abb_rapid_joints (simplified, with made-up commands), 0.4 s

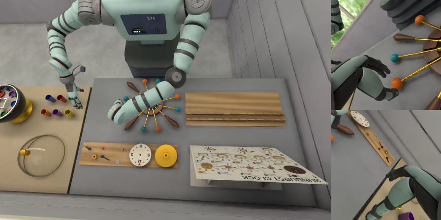R joints -10 61 12 135 72 -81 49, 380 -363 840, 0 -1 -100, 99 11 0, 81, tips 13 -10 103, 18 89 104, 3 90 105. L joints 81 1 -65 50 -109 98 61, 417 -144 788, 0 0 -100, 84 55 0, 36, tips 12 -15 104, 20 -63 105, 5 -64 105. Torso joints 198. Base. Camera 731 146 1619, -35 -7 -93, -4 100 -6
T_ROB_R: MoveAbsJ [-9.6,60.9,12.5,134.8,71.7,-81.3,49.2], v10, fine, tool0;
T_ROB_R: g_MoveTo 80.6;
T_ROB_R: Set_thumb [12.6,-10.3,103.3];
T_ROB_R: Set_index [17.8,89.0,104.3];
T_ROB_R: Set_middle [3.4,89.6,105.3];
T_ROB_L: MoveAbsJ [80.6,0.7,-65.2,50.1,-109.2,98.2,61.4], v10, fine, tool0;
T_ROB_L: g_MoveTo 36.3;
T_ROB_L: Set_thumb [12.3,-14.9,104.2];
T_ROB_L: Set_index [19.7,-63.5,105.4];
T_ROB_L: Set_middle [4.9,-64.2,105.3];
Set_torso [198.4];
Set_base [0.0,0.0,0.0];

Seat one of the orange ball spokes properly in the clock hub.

T_ROB_L: MoveAbsJ [79.9,-1.3,-66.3,46.1,-109.0,97.5,58.3], v50, fine, tool0;
T_ROB_L: g_MoveTo 36.0;
T_ROB_L: Set_thumb [12.5,-15.2,104.2];
T_ROB_L: Set_index [19.6,-63.6,105.4];
Set_base [0.0,-0.1,0.0];
